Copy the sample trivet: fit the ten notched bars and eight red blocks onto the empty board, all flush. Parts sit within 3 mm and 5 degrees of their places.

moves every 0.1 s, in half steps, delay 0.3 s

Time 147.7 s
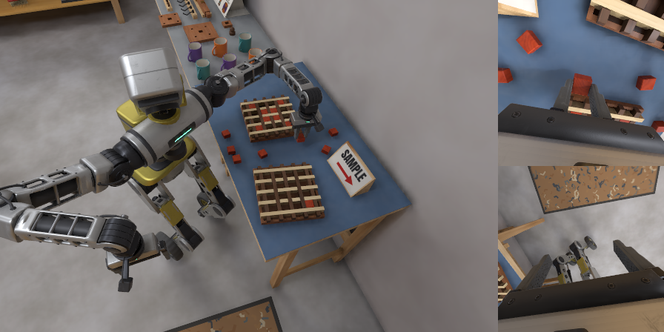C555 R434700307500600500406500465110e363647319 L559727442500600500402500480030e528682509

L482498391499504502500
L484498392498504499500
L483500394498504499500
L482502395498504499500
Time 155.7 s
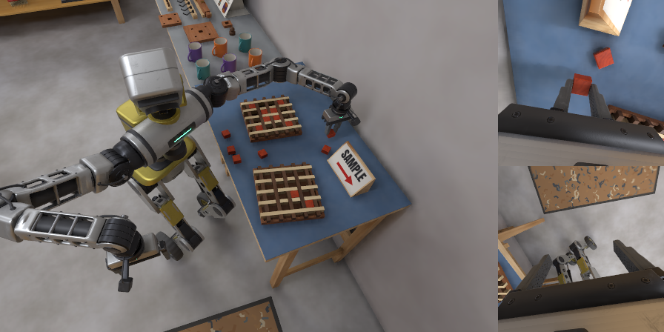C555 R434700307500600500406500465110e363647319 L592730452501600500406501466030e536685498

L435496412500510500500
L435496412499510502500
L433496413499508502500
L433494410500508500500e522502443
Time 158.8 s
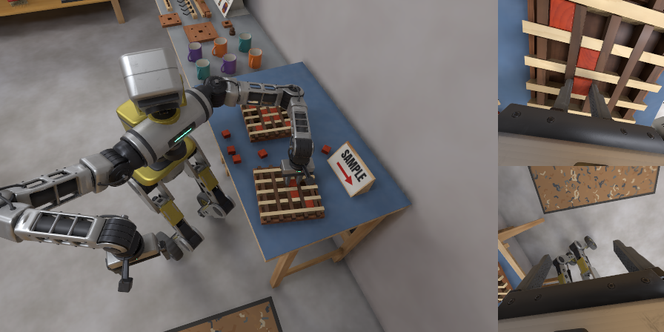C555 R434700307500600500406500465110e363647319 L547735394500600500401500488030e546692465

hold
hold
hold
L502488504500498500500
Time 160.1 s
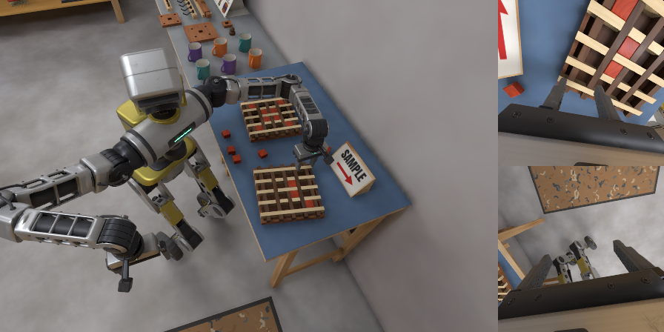C555 R434700307500600500406500465110e363647319 L562726410500600499409500458050e544687478

L564508573500462500500
L565510571501462498500
L560512565501464498500
L551516557500470500500
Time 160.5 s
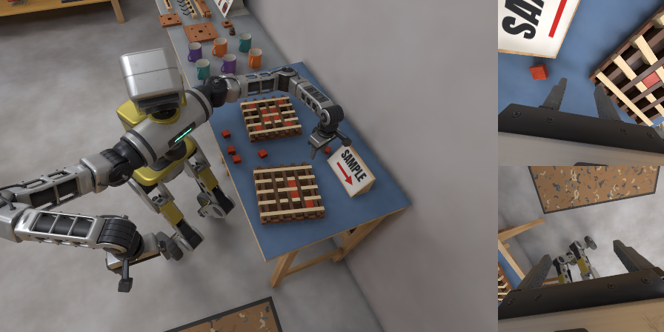C555 R434700307500600500406500465110e363647319 L575726424500600499422499437050e542687485

L539520542500476500500
L527524531501484498500
L516518519501490498500
L507508507
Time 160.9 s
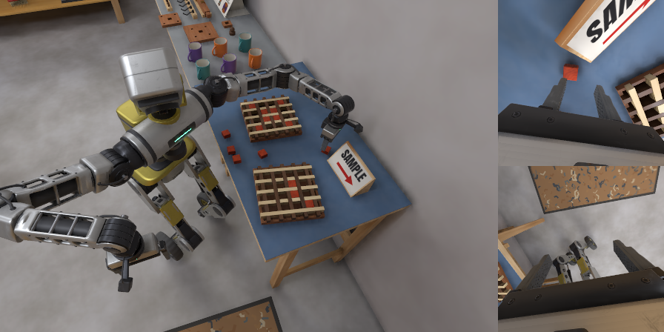C555 R434700307500600500406500465110e363647319 L587729437499600500440499420050e540687490

hold
hold
L498502499
L498518499
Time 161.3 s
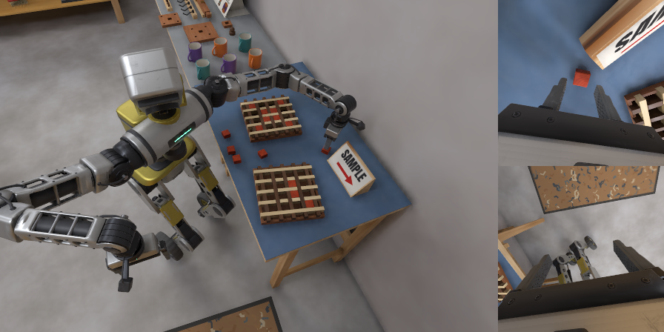C555 R434700307500600500406500465110e363647319 L590732440500600500446500416050e539687491

L498534499
L500538500
L500532500
L500518500
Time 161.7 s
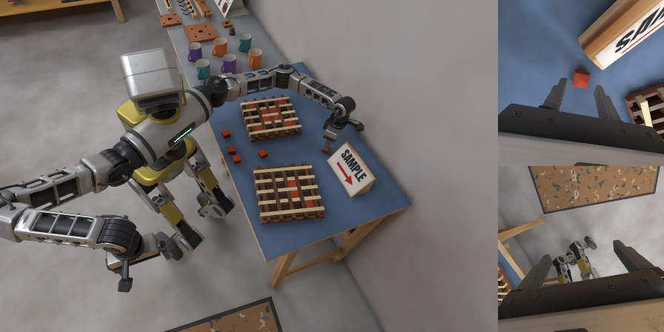C555 R434700307500600500406500465110e363647319 L589735440500600500445500416050e539688491

L500506500
hold
hold
L500500500500500500460
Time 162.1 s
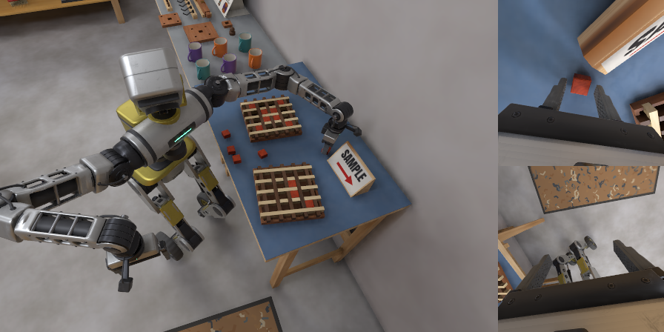C555 R434700307500600500406500465110e363647319 L589740440500600500445500416050e539689491

L500500500500500500460
L500500500500500500464
hold
L498490499500498500500
L496474495
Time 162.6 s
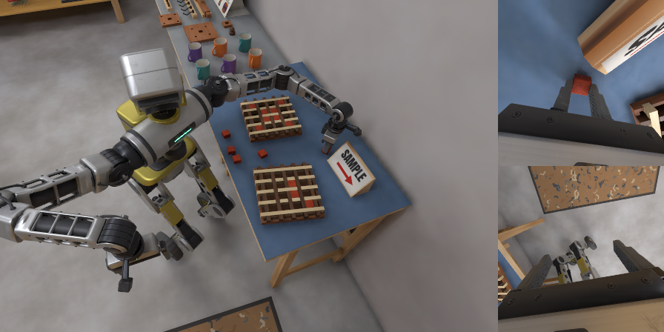C555 R434700307500600500406500465110e363647319 L589740440500600500445500416030e539689492

L487458487500492500500
L473448472500484500500
L462450457500476500500e507482490
L452458446500468500500e509486484
L445468443499466502500
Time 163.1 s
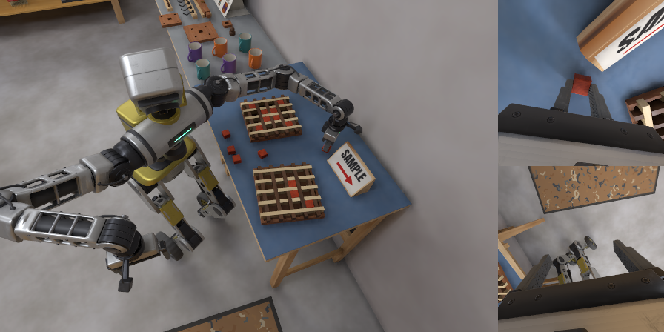C555 R434700307500600500406500465110e363647319 L588736439500600500448500415030e539688491

L443476442499466502500
L444482440499464502500
L444486440502464501500
L446492441500466500500
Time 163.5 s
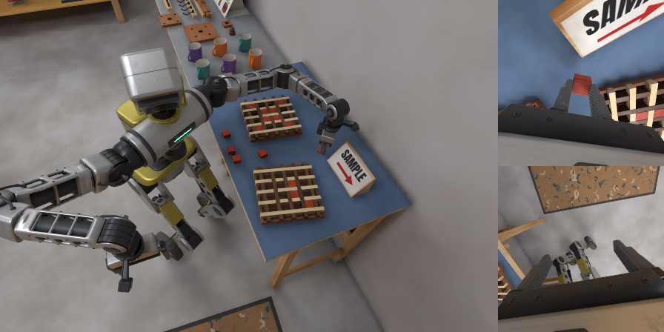C555 R434700307500600500406500465110e363647319 L578726428500600500467500406030e541686488

L448498445500468500500
L455508452499470502500
L462520460499474502500
L473528472500482500500
